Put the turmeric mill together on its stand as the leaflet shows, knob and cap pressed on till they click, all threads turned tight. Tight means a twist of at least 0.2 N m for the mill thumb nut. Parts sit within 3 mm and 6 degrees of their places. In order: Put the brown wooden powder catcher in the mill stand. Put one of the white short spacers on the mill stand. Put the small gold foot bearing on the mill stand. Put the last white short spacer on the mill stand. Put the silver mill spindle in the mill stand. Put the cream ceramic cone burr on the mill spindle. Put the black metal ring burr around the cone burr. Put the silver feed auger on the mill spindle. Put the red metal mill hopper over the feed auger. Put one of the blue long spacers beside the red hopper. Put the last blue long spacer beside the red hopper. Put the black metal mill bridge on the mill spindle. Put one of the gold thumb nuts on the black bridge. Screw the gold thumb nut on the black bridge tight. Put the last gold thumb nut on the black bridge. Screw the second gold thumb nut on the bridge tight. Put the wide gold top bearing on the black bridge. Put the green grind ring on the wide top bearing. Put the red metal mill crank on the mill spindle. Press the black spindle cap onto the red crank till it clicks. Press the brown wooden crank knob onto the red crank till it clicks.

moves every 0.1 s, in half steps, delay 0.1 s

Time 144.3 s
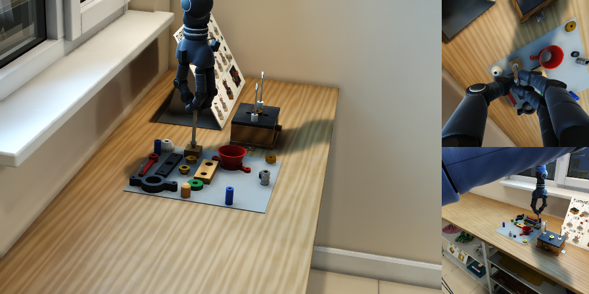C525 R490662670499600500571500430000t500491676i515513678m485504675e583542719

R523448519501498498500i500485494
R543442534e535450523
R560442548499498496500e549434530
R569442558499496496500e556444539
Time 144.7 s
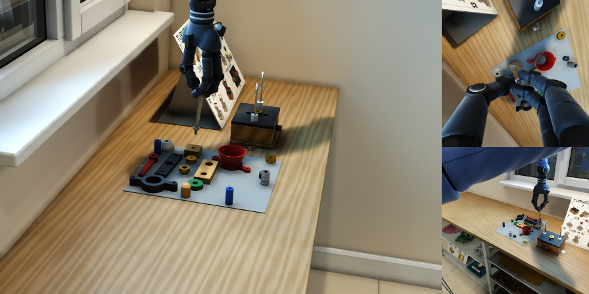C525 R497651676500600500572500431000t500492676i515513678m485504675e592531724

R572450561500496494500e560464546
R576462562500496494500e561480551
R578474563500496494500e564488554
R579490565500496494500e563494551
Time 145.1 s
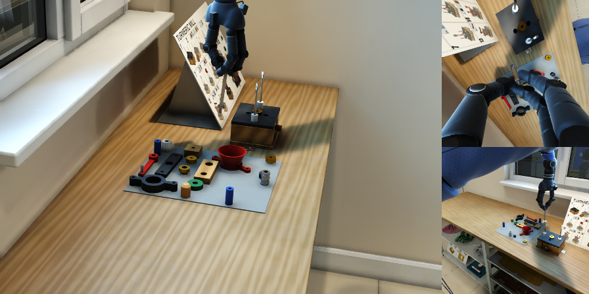C525 R513642689503600500574498433000t500492676i515513678m485504675e607524736

R579504565500496494500e557504549
R574510562500496494500e554510546
R565512552502498494500e546510537
R544518532501498496500e526514524
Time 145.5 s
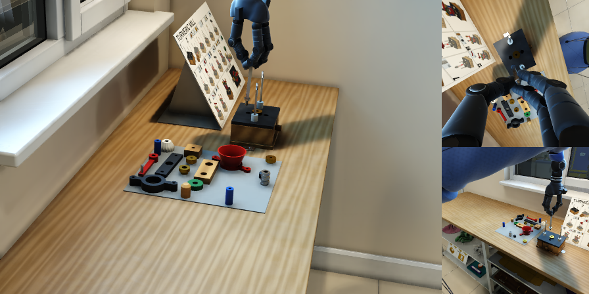C525 R529644703506600500576495435000t500492676i515513678m485504675e620525746

R519518513
R506512502
hold
hold
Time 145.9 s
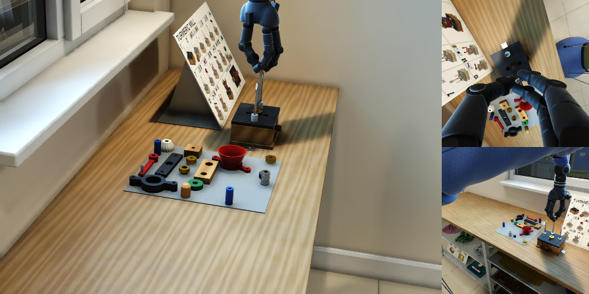C525 R533647707507600500576495435000t500492676i515513678m485504675e621527748

hold
hold
hold
hold
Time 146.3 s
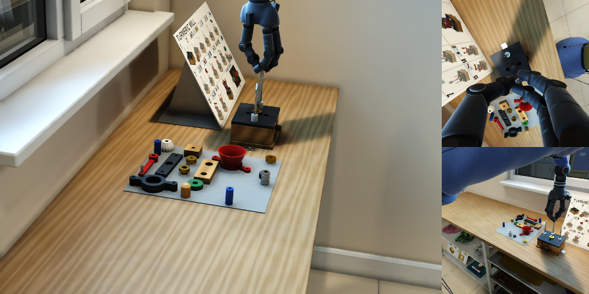C525 R533647707507600501576495435000t500492676i515513678m485504675e621527748

hold
R498498495499500497500t500510495i500484493
R496502492498502495500
R496506494497502497500
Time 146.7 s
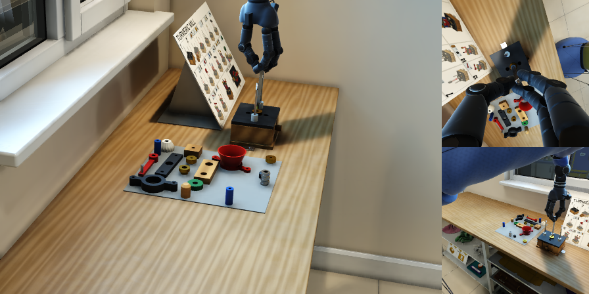C525 R533648706509600499576493435000t500491676i515512678m485504675e619527747

R499508497
R503506499
R503506497
hold
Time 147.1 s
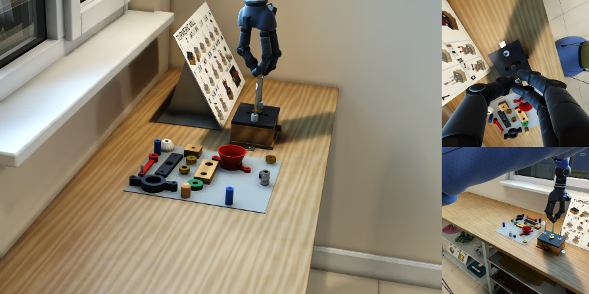C525 R532650706510600498575492435000t500491676i515512678m485504675e619529748

hold
hold
R501502498
R501506498
R501508498
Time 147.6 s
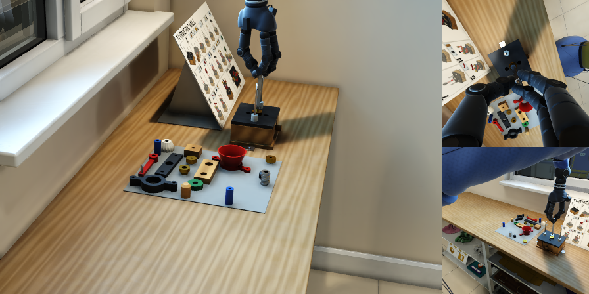C525 R532651706510600498575492435000t500491676i515512678m485504675e619529748

R501506498
R503502497
R503498497
hold
